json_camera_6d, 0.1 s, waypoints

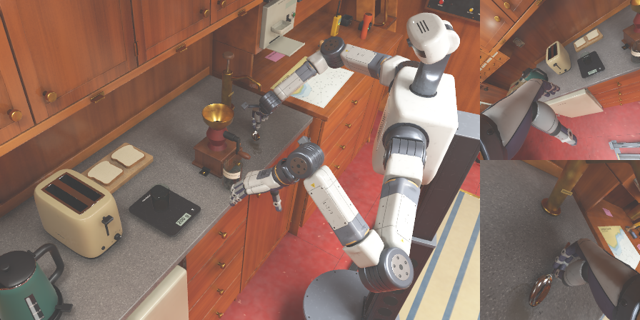R 75 -148 2032, -7 78 62, -20 -62 76, 0, tips 14 41 123, 23 53 125, 6 54 125, -10 41 61, -22 40 55. L 46 112 1210, -5 75 66, 95 24 -19, 96, tips 15 12 123, 21 -106 124, 4 -106 125, -13 -107 122, -28 -104 102. Base. Camera 1261, 5 -75 -66
{"right": {"position": [0.075, -0.148, 2.032], "rotation": [-0.978, 0.072, -0.196, -0.197, -0.622, 0.758], "gripper": 0.000, "thumb": [0.014, 0.041, 0.123], "index": [0.023, 0.053, 0.125], "middle": [0.006, 0.054, 0.125], "ring": [-0.010, 0.041, 0.061], "little": [-0.022, 0.040, 0.055]}, "left": {"position": [0.046, 0.112, 1.210], "rotation": [0.302, -0.622, 0.723, 0.952, 0.239, -0.192], "gripper": 0.096, "thumb": [0.015, 0.012, 0.123], "index": [0.021, -0.106, 0.124], "middle": [0.004, -0.106, 0.125], "ring": [-0.013, -0.107, 0.122], "little": [-0.028, -0.104, 0.102]}, "base": [0.000, 0.000, 0.000]}

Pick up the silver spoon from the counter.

{"right": {"position": [0.089, -0.150, 2.039], "rotation": [-0.996, -0.024, -0.091, -0.056, -0.628, 0.776], "gripper": 0.000, "thumb": [0.015, 0.042, 0.123], "index": [0.023, 0.053, 0.125], "middle": [0.006, 0.054, 0.124], "ring": [-0.010, 0.041, 0.062], "little": [-0.021, 0.040, 0.056]}, "left": {"position": [0.046, 0.112, 1.210], "rotation": [0.302, -0.621, 0.723, 0.952, 0.239, -0.192], "gripper": 0.096, "thumb": [0.015, 0.012, 0.123], "index": [0.021, -0.106, 0.124], "middle": [0.004, -0.106, 0.125], "ring": [-0.013, -0.107, 0.122], "little": [-0.028, -0.104, 0.102]}, "base": [0.000, 0.000, 0.000]}
